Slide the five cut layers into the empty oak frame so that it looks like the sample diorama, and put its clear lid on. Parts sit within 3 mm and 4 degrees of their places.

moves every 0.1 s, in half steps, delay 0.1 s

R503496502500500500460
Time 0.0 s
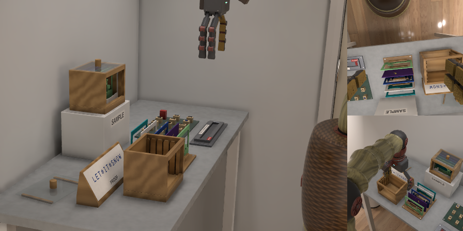C517 R532571654500600500464500407132e632470657

R491508506500510500460
R471526513500526500460
R456542520500542500500
R449546523499550502460
R453542520500556503460
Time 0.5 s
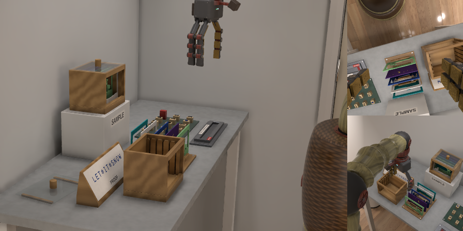C517 R525577657501600500446500416119e625472657

R460538518500558503460
R466536517500560503460
R467538515500560503460
R467540515502558501460
R467540515500558500460
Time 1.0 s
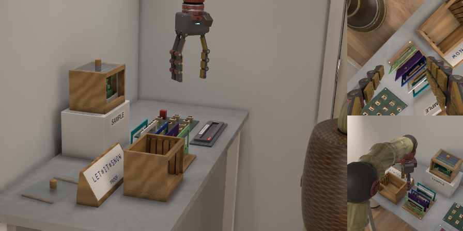C517 R514588661500600500411500454074e612476659

R468542514499558502460
R469544515500558503460
R472550515500558503468
R469554515500558503500
R472558512502552501500
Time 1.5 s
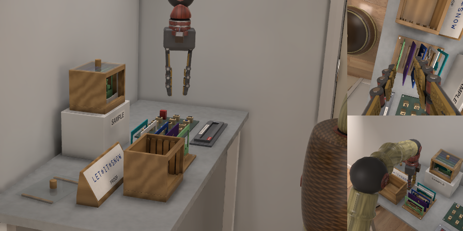C517 R506600664500600500400500503028e601481660

R477556511500542500500
R487540508499528502500
R496516505
hold
hold
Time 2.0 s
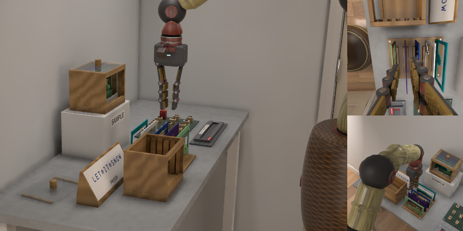C517 R501611666500600500405500530019e592487661

hold
hold
hold
R503496502
hold
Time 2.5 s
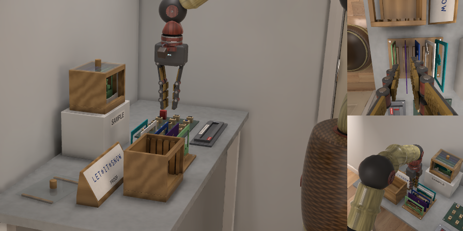C517 R501611666500600500404500529019e592487661

hold
hold
R503498502500500500497
R506510512
R510526524
R512544531500502500500
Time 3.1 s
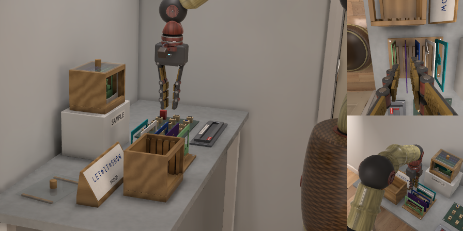C517 R501611667500600500404500529019e592487661

R512550531500502500497
R509552521
R507550515502502501500
R504546505
R503540502
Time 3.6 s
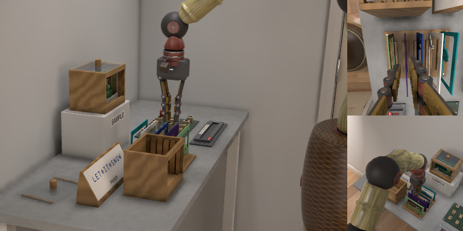C517 R503624673500600500405500531016e587491664

R504532501
R503524502
R504512501
hold
hold
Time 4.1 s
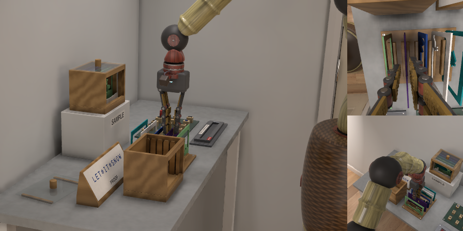C517 R503633673500600500405500531016e584495665

hold
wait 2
R502496501500500500484
hold
hold
R503498502
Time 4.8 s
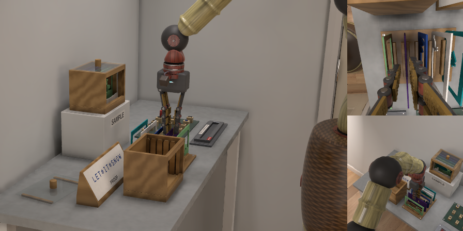C517 R503632673500600500405500531016e584495665

hold
hold
hold
hold
hold
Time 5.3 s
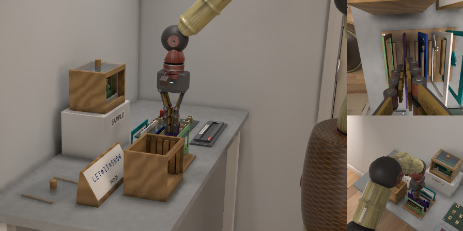C517 R503633673500600500405500531002e584495665

hold
R502492501
R502476501
R502458501
R504438501
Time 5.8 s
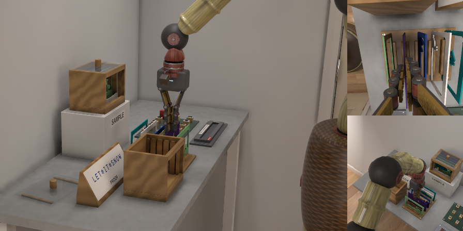C517 R503630673500600500405500531002e584494665

R504428501
R503414500
R503404500
R501392498
R499394492
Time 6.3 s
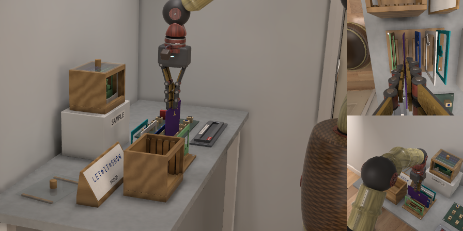C517 R503611673499600501405499531002e593487664

R483412463
R468440432
R458470408
R454488400
R455496401
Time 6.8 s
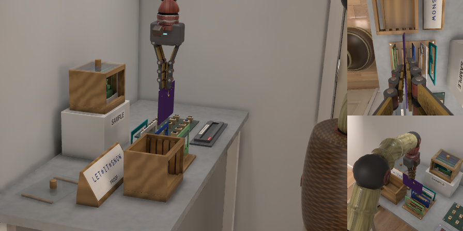C517 R495595656501600501405500531002e593485657

R457496405497498500500
R462496413
R462496419
R468500428499500502500
R473504438
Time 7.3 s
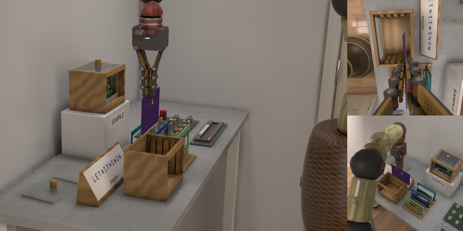C517 R485595634501600501405501530002e584491648

R481508454
R488510469
R494508484
hold
hold
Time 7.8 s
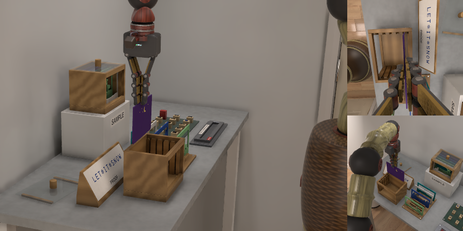C517 R481598626501600500405500530002e580494645

R503496502
hold
hold
R504504501
R507512500501500498500
